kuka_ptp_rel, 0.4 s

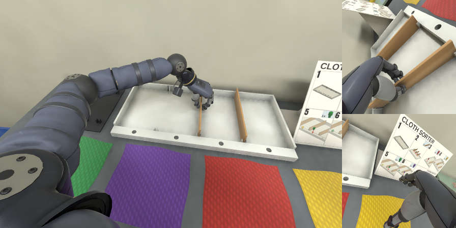R joints 64 53 -42 118 57 -98 48, 527 -246 189, 0 0 -100, 100 0 0, 96, tips 15 -12 123, 21 106 124, 4 106 125, -13 107 122, -28 104 102. L joints 71 48 -72 86 93 -55 -40, 613 199 48, 16 4 -99, -38 92 -3, 7, tips 16 -36 124, 24 -57 125, 6 -57 125, -10 -43 55, -22 -42 51. Torso joints 592. Base. Head 32 46. Camera 119 43 518, 59 37 -72, 53 -85 0

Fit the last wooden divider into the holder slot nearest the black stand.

L: GRIP(31.6)
L: SET_thumb({thumb_x -1.0, thumb_y 10.6, thumb_z 0.0})
L: SET_index({index_x 0.0, index_y -9.6, index_z -0.1})
L: SET_middle({middle_x -0.1, middle_y -10.8, middle_z -0.2})
L: SET_ring({ring_x 0.2, ring_y 2.7, ring_z 7.8})
L: SET_little({little_x 0.4, little_y 1.9, little_z 6.0})
